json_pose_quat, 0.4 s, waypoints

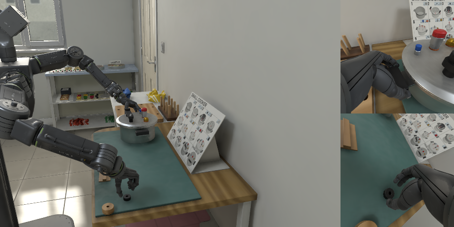R 391 -568 45, 0 0 -100, 86 50 0, 39, tips 13 13 104, 20 65 105, 6 65 105, -9 34 56, -18 33 50. L 615 59 92, -10 -63 -77, -99 16 0, 60, tips 13 -3 105, 18 -76 106, 4 -76 105, -11 -76 102, -23 -77 91. Base. Camera 184 -1386 624, 40 86 -33, 91 -42 0
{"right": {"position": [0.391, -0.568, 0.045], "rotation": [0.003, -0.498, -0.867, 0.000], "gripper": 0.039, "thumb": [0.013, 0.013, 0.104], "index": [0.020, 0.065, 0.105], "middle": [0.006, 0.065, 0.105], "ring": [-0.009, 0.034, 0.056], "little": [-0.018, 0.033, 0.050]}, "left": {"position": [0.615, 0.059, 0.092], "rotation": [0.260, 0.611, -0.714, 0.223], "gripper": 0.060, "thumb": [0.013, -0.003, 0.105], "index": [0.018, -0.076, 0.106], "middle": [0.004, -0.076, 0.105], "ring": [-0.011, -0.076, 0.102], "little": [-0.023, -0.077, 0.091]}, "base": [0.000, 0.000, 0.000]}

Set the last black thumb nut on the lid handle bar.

{"right": {"position": [0.391, -0.568, 0.022], "rotation": [0.002, -0.498, -0.867, 0.000], "gripper": 0.040, "thumb": [0.013, 0.014, 0.104], "little": [-0.018, 0.033, 0.049]}, "left": {"position": [0.615, 0.058, 0.092], "rotation": [0.260, 0.610, -0.714, 0.222], "gripper": 0.045, "thumb": [0.014, -0.008, 0.104], "index": [0.017, -0.072, 0.106], "middle": [0.003, -0.074, 0.105], "ring": [-0.010, -0.077, 0.102], "little": [-0.023, -0.078, 0.091]}}
